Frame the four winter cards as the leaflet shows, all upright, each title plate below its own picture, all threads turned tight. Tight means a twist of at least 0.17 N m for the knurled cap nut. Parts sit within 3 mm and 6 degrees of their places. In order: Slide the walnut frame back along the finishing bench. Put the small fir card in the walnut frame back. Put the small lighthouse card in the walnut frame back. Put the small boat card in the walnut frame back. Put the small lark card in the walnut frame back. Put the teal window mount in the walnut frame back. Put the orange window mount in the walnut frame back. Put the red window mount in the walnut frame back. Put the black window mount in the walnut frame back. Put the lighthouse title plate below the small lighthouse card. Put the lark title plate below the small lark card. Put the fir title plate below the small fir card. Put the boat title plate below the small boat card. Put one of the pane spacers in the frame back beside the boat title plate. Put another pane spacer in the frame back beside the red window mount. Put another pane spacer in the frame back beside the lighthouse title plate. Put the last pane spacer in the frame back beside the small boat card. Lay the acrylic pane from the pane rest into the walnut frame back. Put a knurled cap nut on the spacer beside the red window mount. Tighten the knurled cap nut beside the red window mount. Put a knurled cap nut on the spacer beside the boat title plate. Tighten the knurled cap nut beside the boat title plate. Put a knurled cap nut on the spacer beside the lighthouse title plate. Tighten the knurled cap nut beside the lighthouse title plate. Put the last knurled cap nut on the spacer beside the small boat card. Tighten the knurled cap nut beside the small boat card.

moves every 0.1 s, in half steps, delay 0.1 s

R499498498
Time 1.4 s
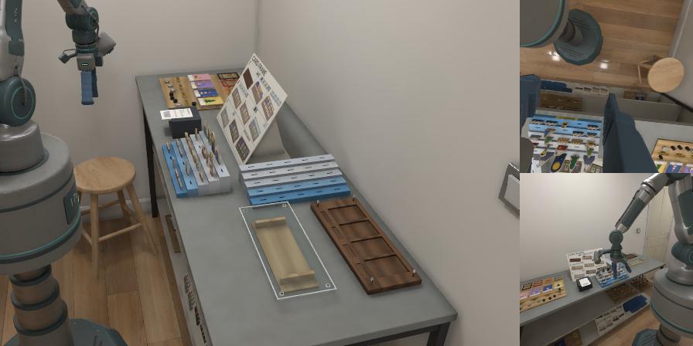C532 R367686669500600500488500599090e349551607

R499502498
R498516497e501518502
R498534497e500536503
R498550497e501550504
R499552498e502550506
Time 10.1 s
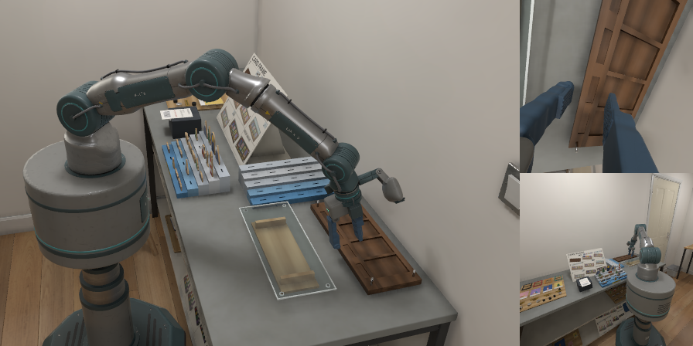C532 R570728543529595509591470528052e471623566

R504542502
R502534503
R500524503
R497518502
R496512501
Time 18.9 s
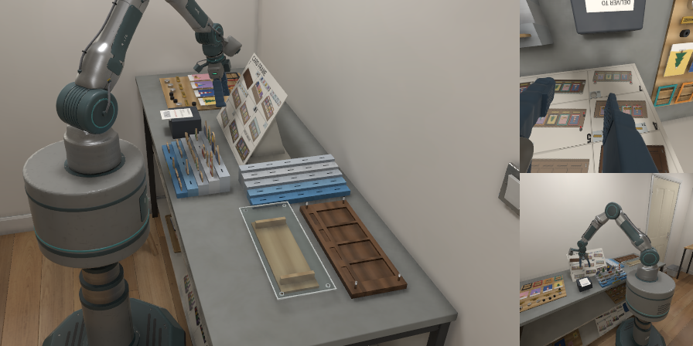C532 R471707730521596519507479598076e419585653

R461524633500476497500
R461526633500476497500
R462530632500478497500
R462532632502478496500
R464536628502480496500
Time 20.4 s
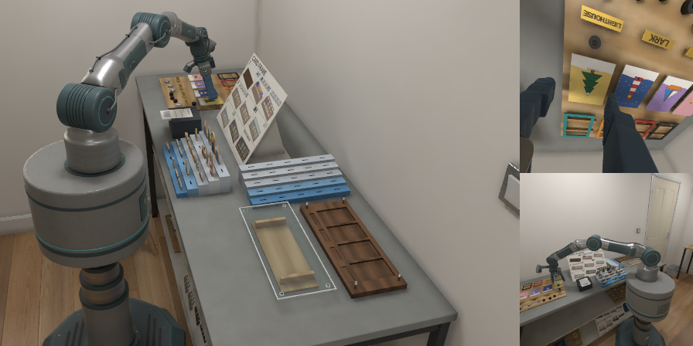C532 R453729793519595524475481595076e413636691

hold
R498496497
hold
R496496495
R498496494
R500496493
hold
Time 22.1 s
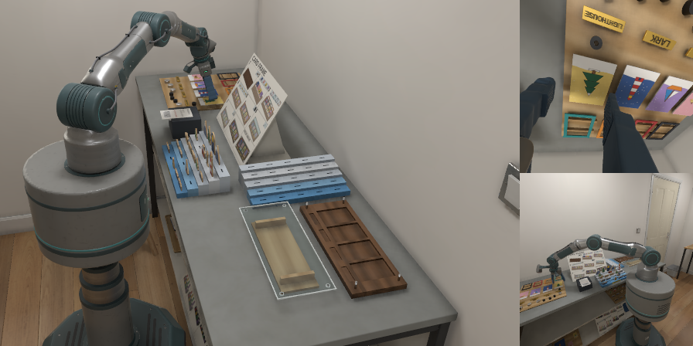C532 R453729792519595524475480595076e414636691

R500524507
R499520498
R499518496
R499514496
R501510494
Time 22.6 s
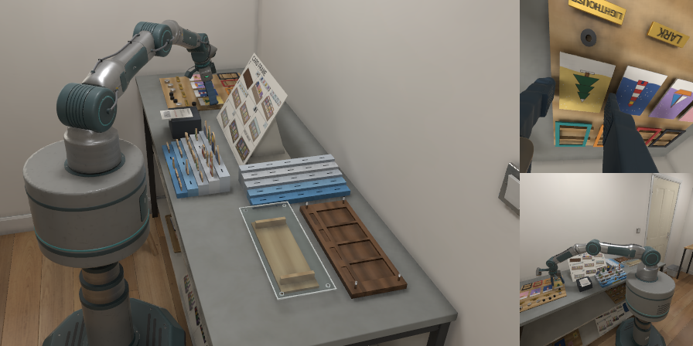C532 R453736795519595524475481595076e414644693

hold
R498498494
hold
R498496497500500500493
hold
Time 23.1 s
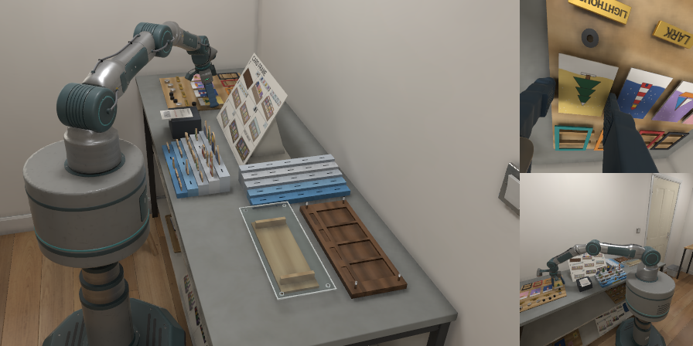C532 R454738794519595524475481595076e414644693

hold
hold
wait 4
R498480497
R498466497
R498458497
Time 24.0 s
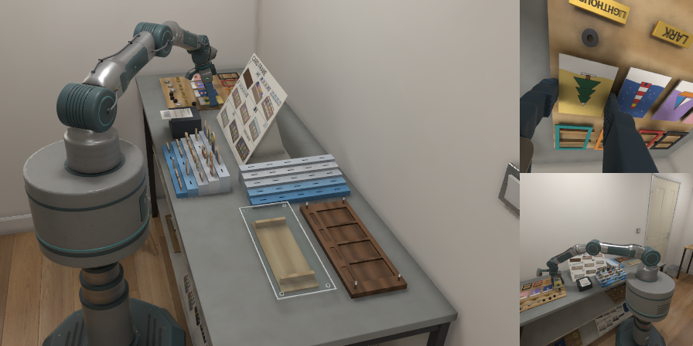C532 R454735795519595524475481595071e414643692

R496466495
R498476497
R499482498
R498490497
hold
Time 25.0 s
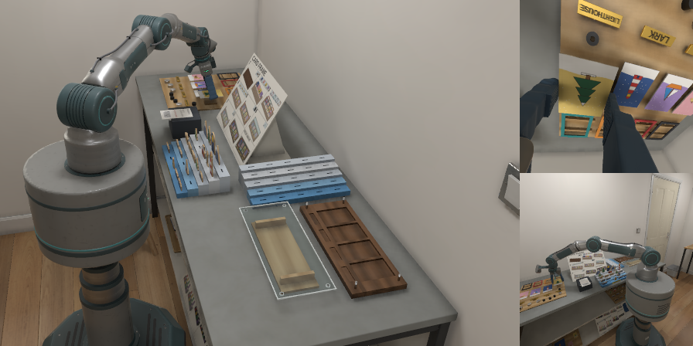C532 R453728793519595524475481595071e414638691

R496424402499500498500
R499426377497500500500
R502438368
R510450364
R514456363
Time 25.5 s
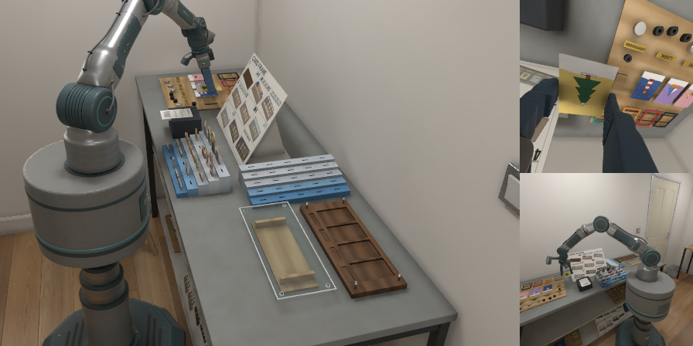C532 R454710764519595525475480595071e412599672

R520460361496500501500
R523464362
R527468361
R530472361497500500500
R536476362
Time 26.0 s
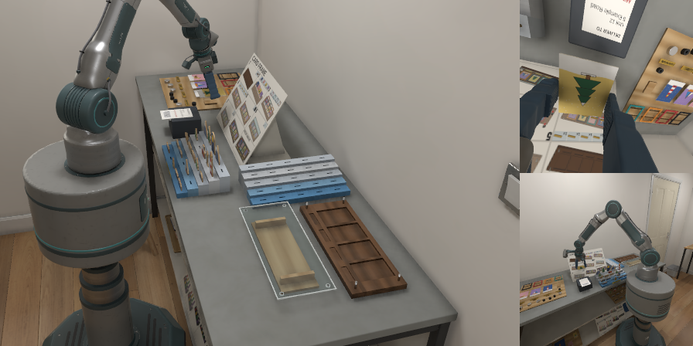C532 R460703733519595524475481595071e413583654

R540480364496500498500
R544482363
R547484364496500501500
R551488366
R552490367
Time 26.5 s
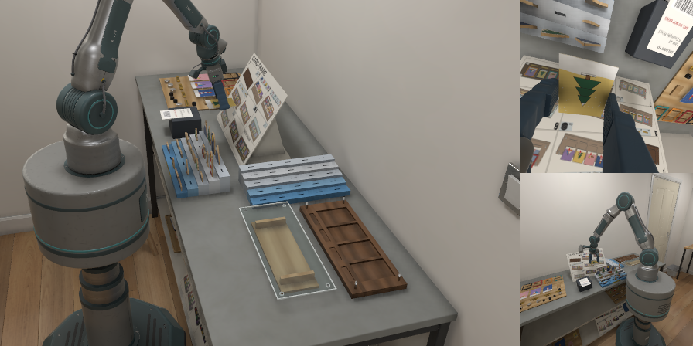C532 R471699699519595523474482595071e413572634

R555494368497500500500
R559494370
R563498372496500498500
R566500372
R567502371
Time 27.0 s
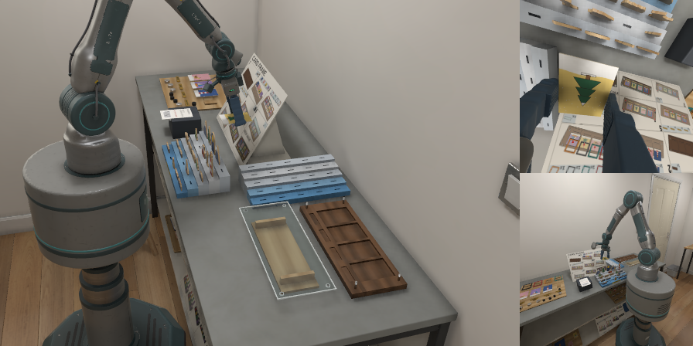C532 R486698667519596522473484595071e416569619

R570504371
R573506374
R574510376
R578510378
R579512379496500498500
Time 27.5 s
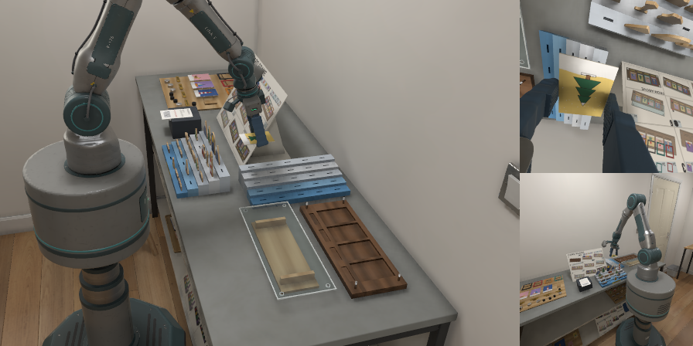C532 R504700636519596522473484595071e424570608

R580514381
R582516383
R586518385
R587520386
R588524388
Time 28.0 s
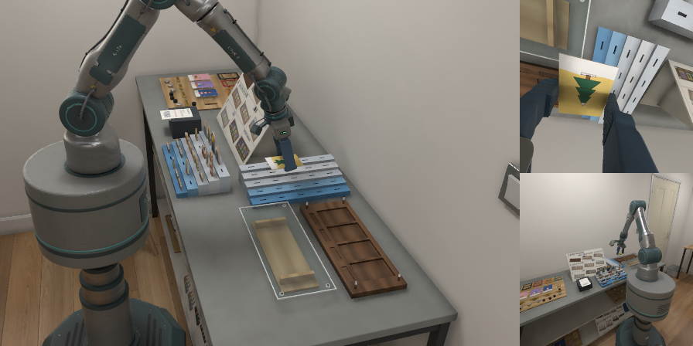C532 R524704607520596521473485595071e439577597

R588526388496500498500
R589528392
R590530394
R591534395
R592538397
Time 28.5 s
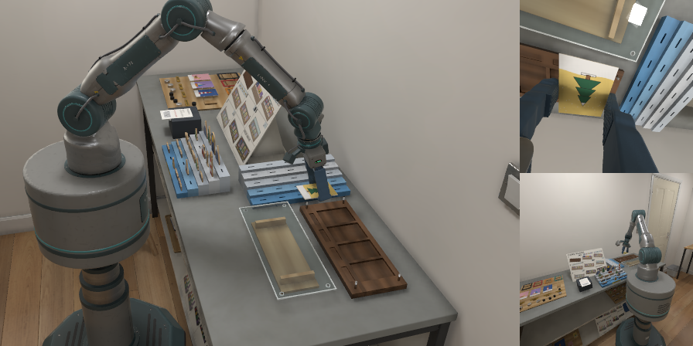C532 R547711580520596520473486595071e455592584

R592544403
R588548408498500497500
R575550423
R556546442
R536538465
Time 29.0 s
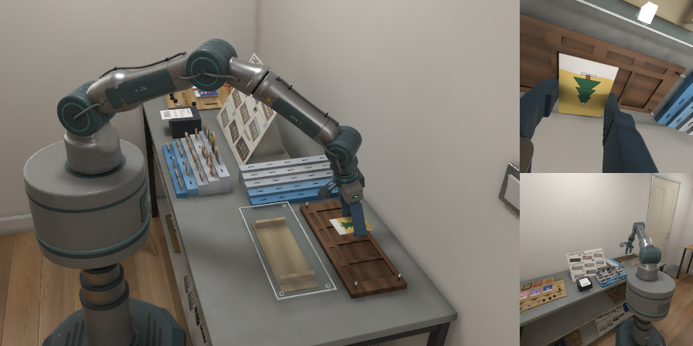C532 R568723557520596519473487595071e471618571

R523530480
R511520492
R505514496
hold
hold
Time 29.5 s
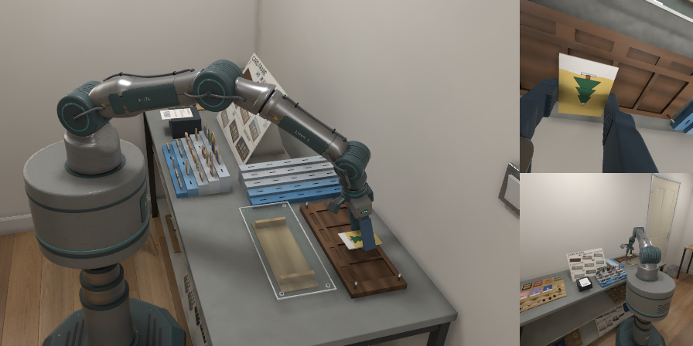C532 R573729553520596519473487595071e475630568

R498496501
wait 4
R496498505
R498498507
hold
hold
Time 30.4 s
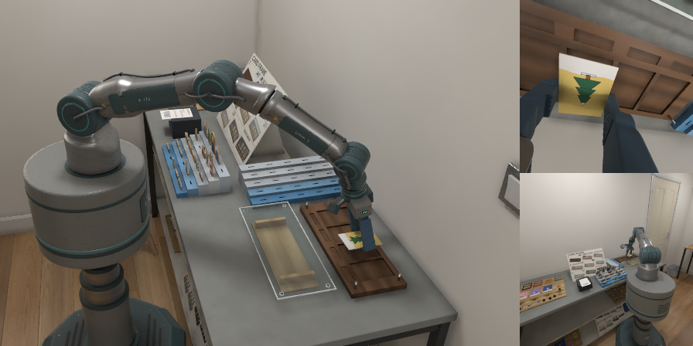C532 R573730554521596519473487595071e475631568

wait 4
R496510501
R496524501
R496530501
R496522501
R496516501
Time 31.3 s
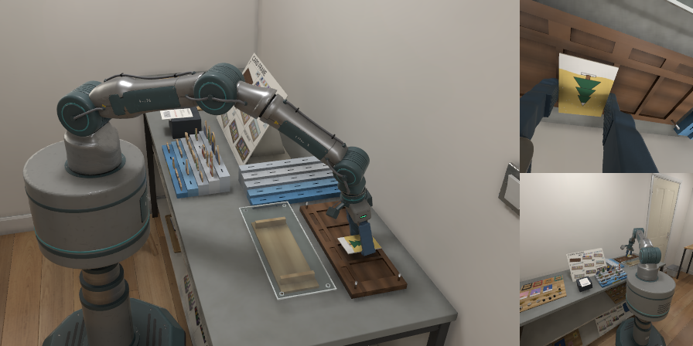C532 R573734553521596519473487595071e476633568

R497510502
hold
R498498501
hold
hold
hold
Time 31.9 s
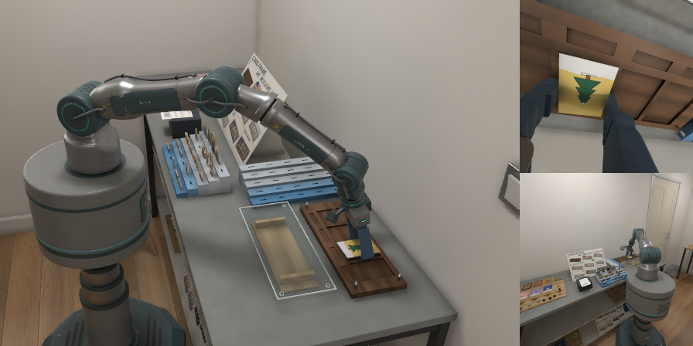C532 R572737553521596518473488595071e476635567

R497496502500500500503
hold
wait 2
R500496500
R503496498
R505498496
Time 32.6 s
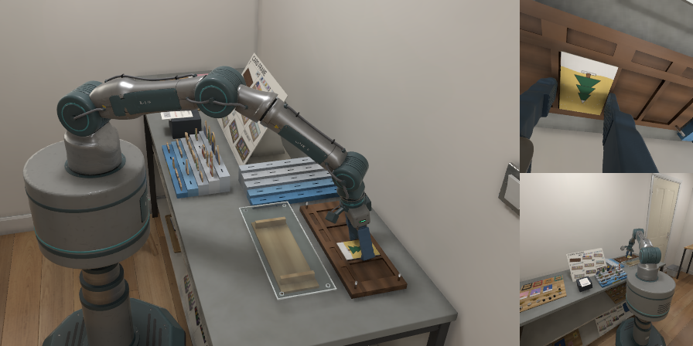C532 R573737553521596518473487595074e476635567

R505498496
R500488497
R499470498
R498458501
R497460502
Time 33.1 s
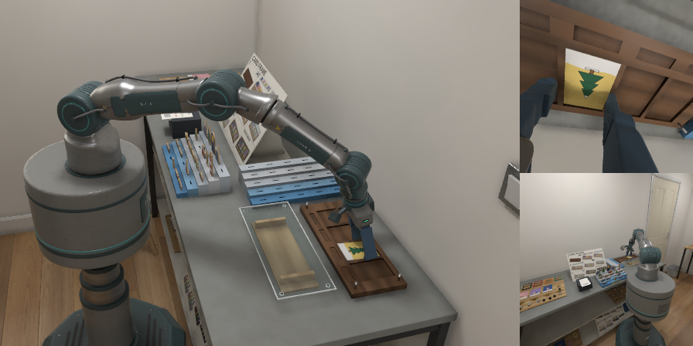C532 R574735552521596519473487595074e476636567

R497468502
R497478502
R497486502
R498492501
hold
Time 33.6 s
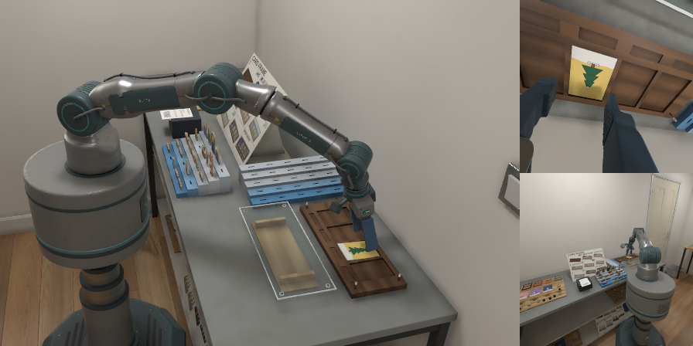C532 R574728552521596518473487595074e475632567

hold
hold
R490500487496500501500
R483504471492500499500
R475508454488500497500
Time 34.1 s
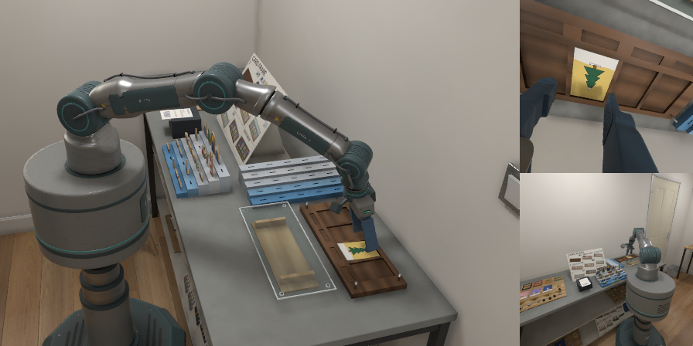C532 R573729549521597516473490596074e475631567

R472510451488500497500
R478520464
R488528481496500498500
R494528495
R496518501
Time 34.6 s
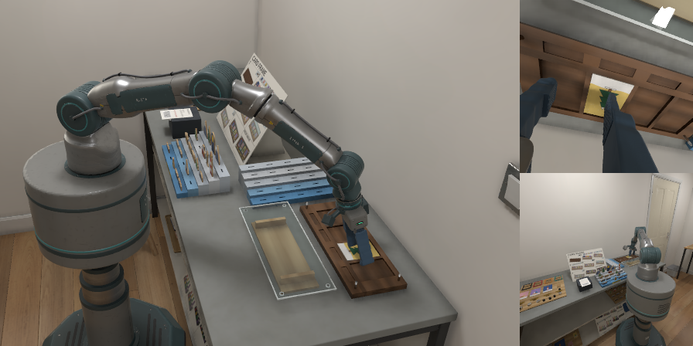C532 R569734541522597510473496596074e473630564

R497510502
R498508501
R500504503
R502500503
R505500504
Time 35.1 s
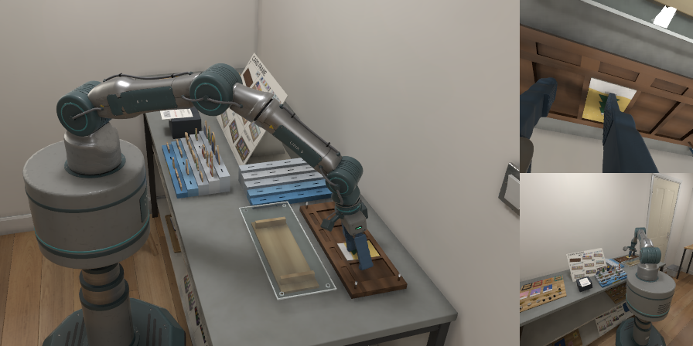C532 R569737541523597510473496596074e474632564

R505498504
R501480504
R499462508
R507454525504500502500
R514462545510500503500
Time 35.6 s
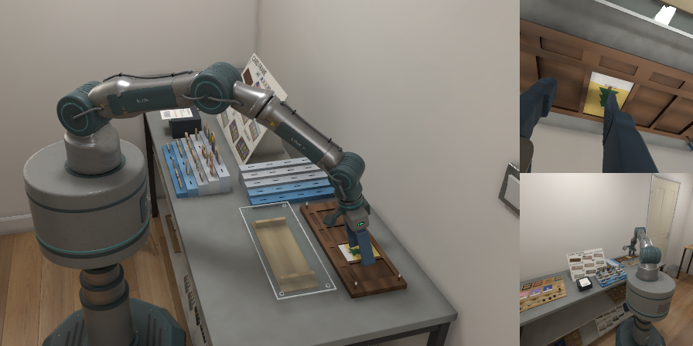C532 R570733543523597510473496596074e474631564

R515476549512500503500
R510484540510500503500
R505488526507500502500
R503490518
hold
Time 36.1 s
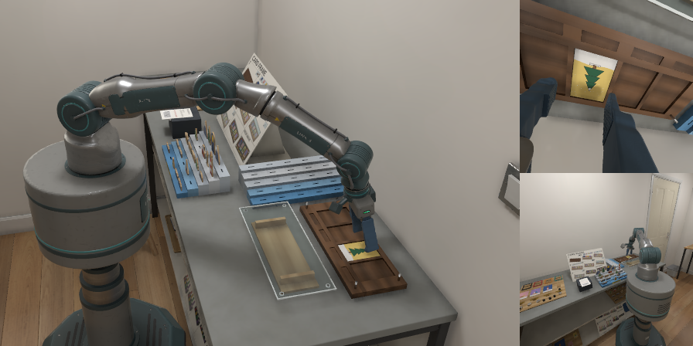C532 R574728552520596518473488596074e475632567

R498496504502500499500
hold
hold
hold
B499504500
B497517500
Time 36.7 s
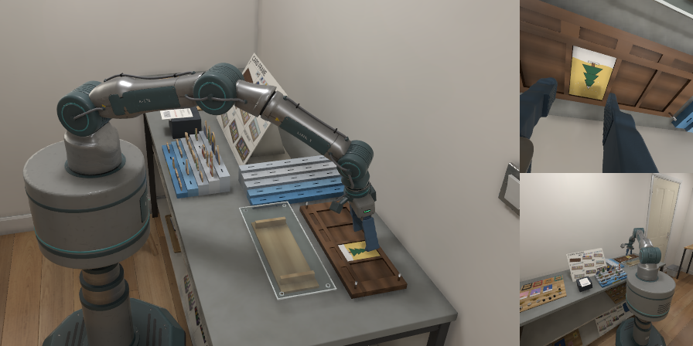C532 R574728552520596519473487595074e475632567

B494532500
B492542500
B492542500
B494532500
hold
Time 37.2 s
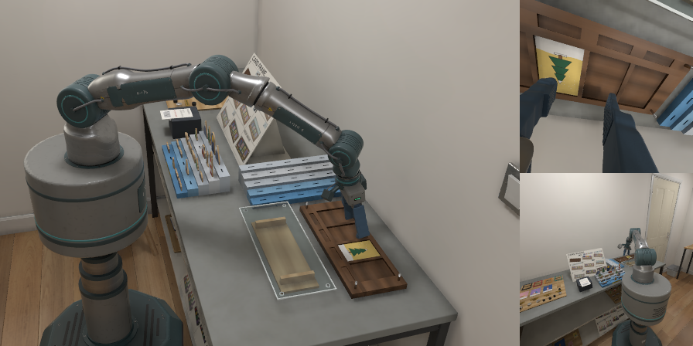C532 R569728567520596518473487595074e471632582

hold
hold
hold
hold
R485476514
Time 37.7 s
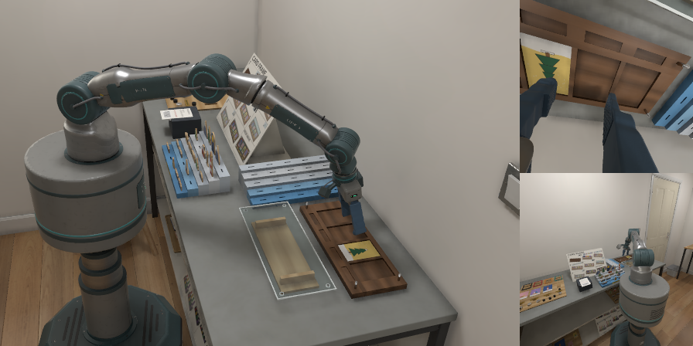C532 R568728570520596519473487595074e470633585

R471460525500500500469
R443446551498500501500
R417450576498500504500
R401456591499500506500
R394464596499500506500
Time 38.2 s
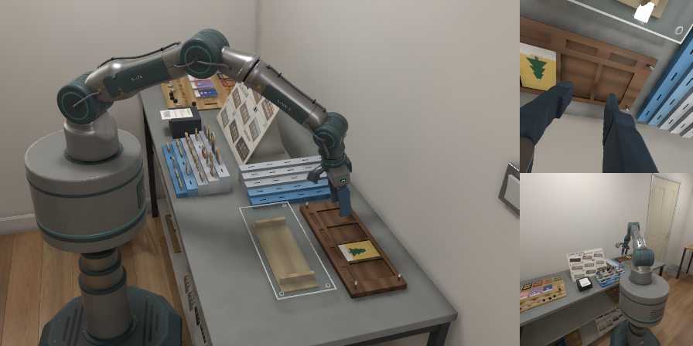C532 R559720579520596518473488596043e463614590

R393474597498498507500
R395478600499498508500
R396482602
R398482603500500507500
R400484606499500508500
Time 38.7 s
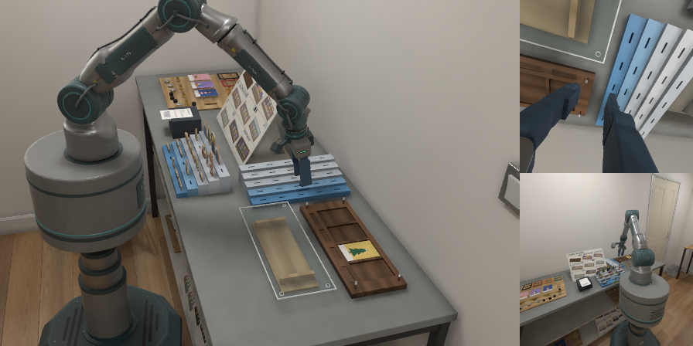C532 R533714603516597517473488596043e449591603

R405486610
R409490612500498507500
R412490615500498507500
R417492619500500507500
R421492621499500506500
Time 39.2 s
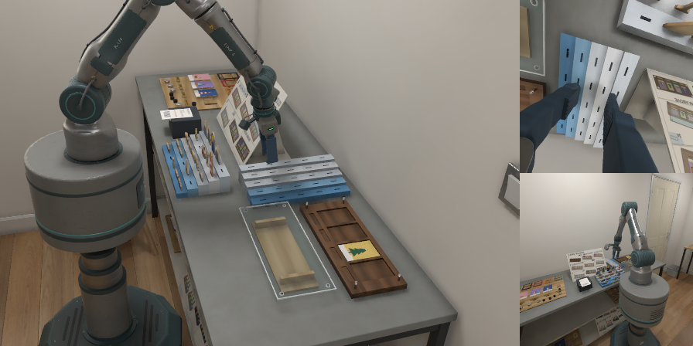C532 R507711633510598515474488596043e433578620

R425494623499500506500
R430496626499498506500
R434500628
R440500629501500504500
R443500629502500506500
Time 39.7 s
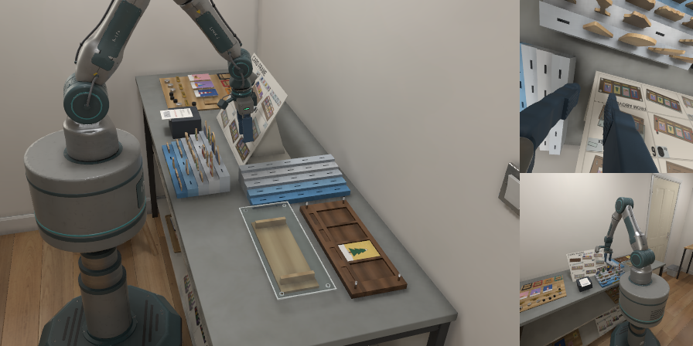C532 R490711661507599514474489596043e427575632

R445502632502500506500
R449504634501498504500
R450506636501500504500
R453508636501500504500
R455508635
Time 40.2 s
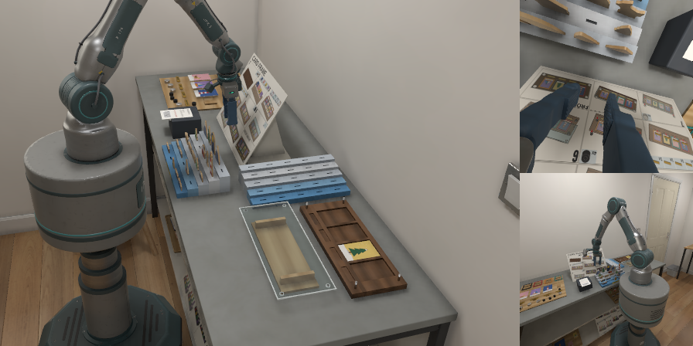C532 R477712694503599513474489596043e422577648

R459510637502498503500
R460512636502500503500
R463514636502500503500
R464514638501500504500
R465516639
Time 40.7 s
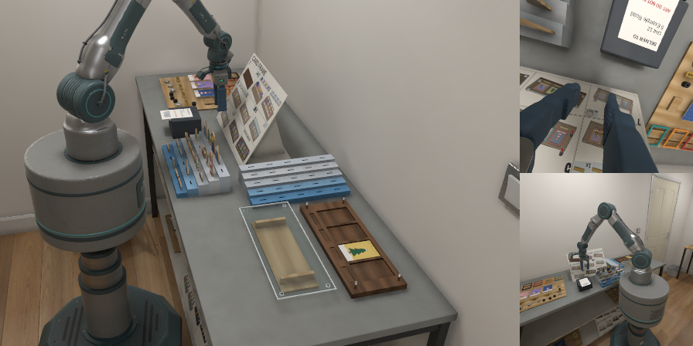C532 R466715727501599512475489596043e421586666

R465518639502500503500
R467522638
R469524637502500503500
R470528636
R472532632
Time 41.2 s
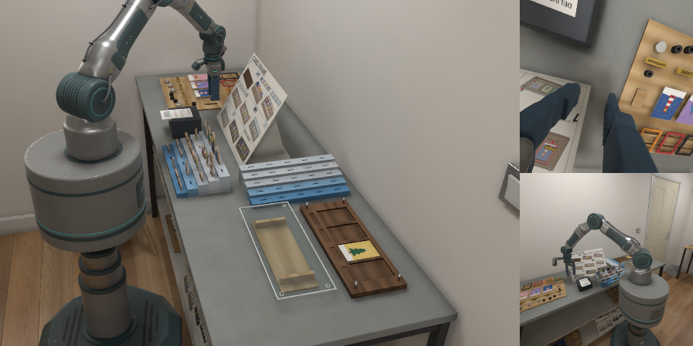C532 R457720762498599511475489596043e419602686

R476534614503498500500
R481534590
R490530560503500500500
R493524538
R497516520
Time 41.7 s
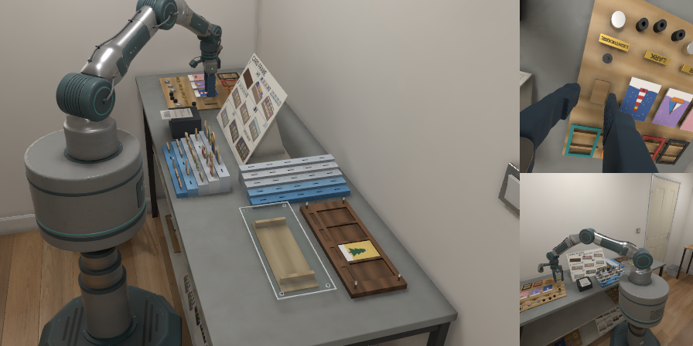C532 R452729787497599511474489596043e417625701

R496510511
hold
hold
hold
hold
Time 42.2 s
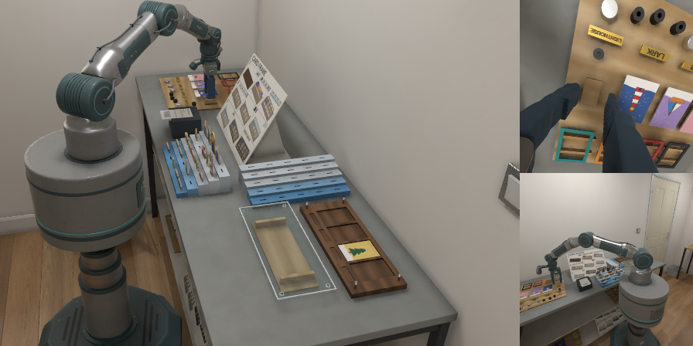C532 R451732791497599512475488596043e417629703

hold
R499498496
R501498494
hold
hold
R498496497
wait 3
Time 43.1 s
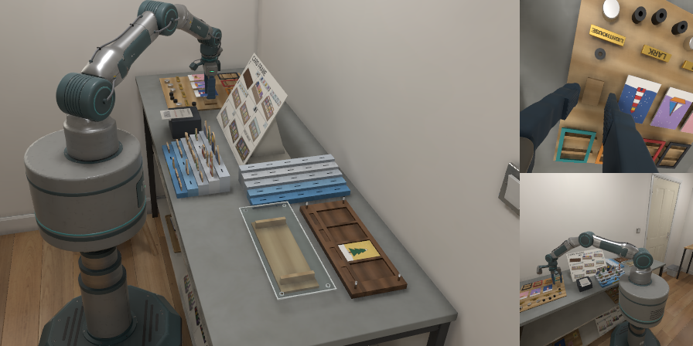C532 R451732790497599512475488596043e418629703

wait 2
R499512498
R500526497501500502500
R499534496
R499526496
R500518493
R501514492
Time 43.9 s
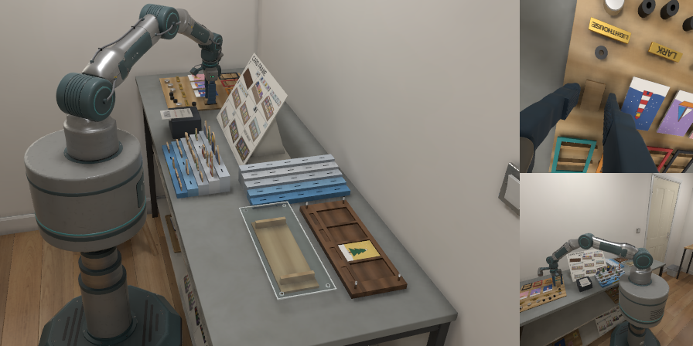C532 R452738790496599512475487596043e418632704

R501510492
R500506493
hold
hold
hold
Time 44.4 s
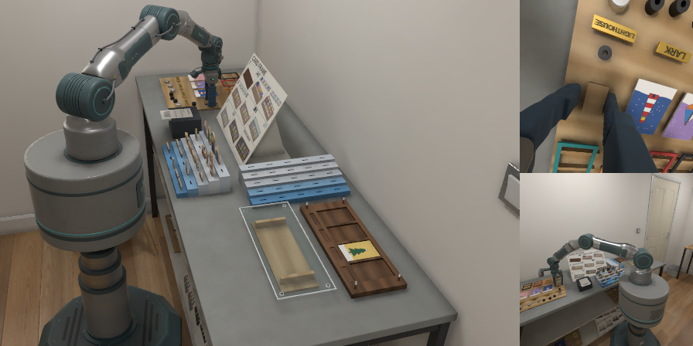C532 R452740789497599512475487596041e419633704

R498504494502500499485
hold
hold
R497502500501500502500
hold
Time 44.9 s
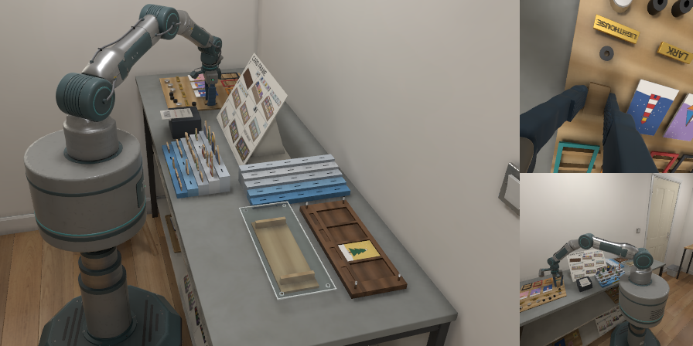C532 R452740789497599512474487596031e419633704

R499502498501500502493
R499502498501500502504
hold
hold
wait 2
R496502488
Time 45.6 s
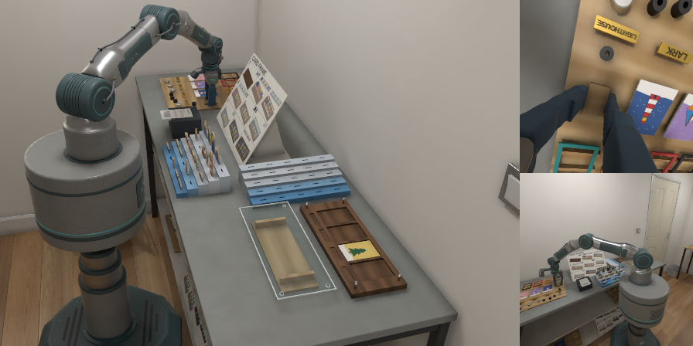C532 R452740789496599513474487596031e419633703

R493502475
R492502463500502500500
R493502458
R493502460
R492502463
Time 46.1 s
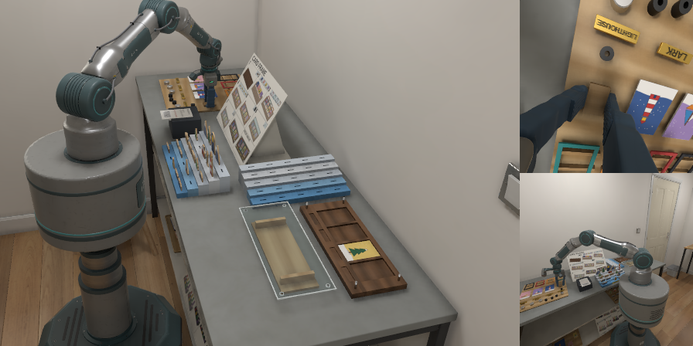C532 R452740783497599514475486596031e419627701

R493502470
R493502478
hold
R496502491
hold
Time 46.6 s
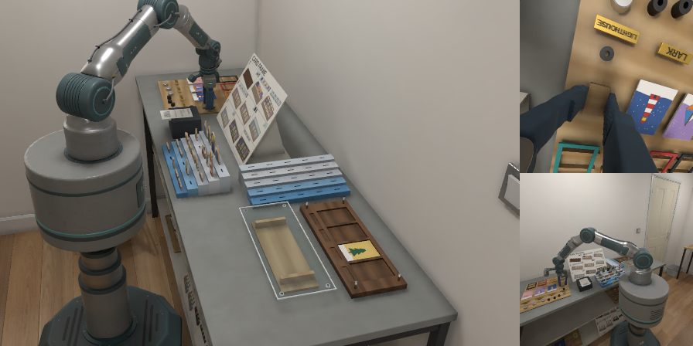C532 R451740779497599513475486596031e419622699

hold
R497502492497498500510
R497502492497498500509
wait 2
R498496497500500500500
R497480500
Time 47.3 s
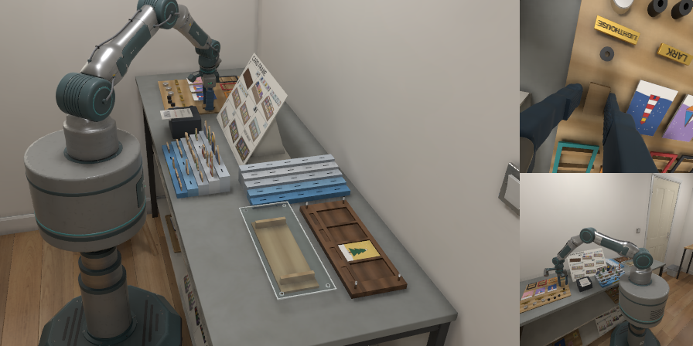C532 R451740779497599512475487596039e418622699

R496466501
R496456501
R496466498
R499474498
R499486498
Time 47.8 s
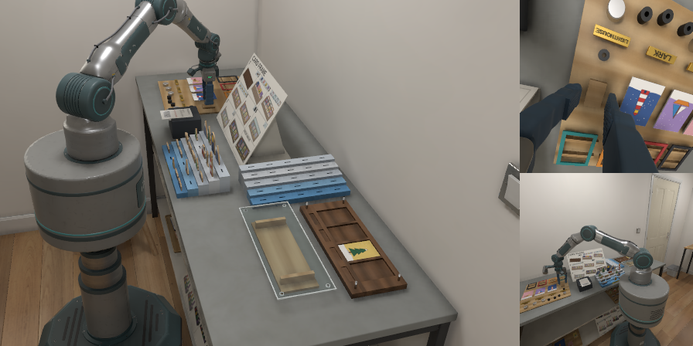C532 R450733779497599513475487596040e418619698

R499492498
hold
hold
R490480513
R478468534503500500536
R461468565506500501500
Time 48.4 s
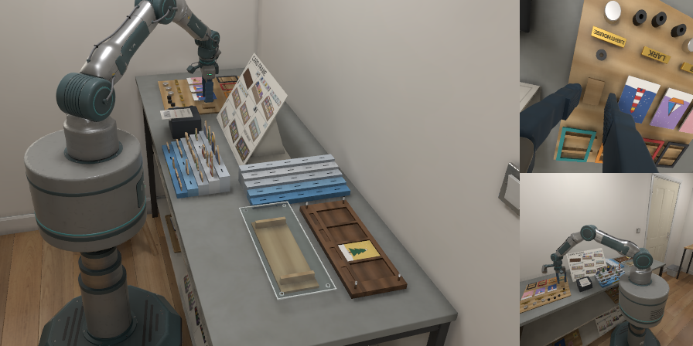C532 R450730781497599513475487596040e417618698

R449482584507502502500
R447490588507502502500
R453496576
R467504553506500501500
R479512531
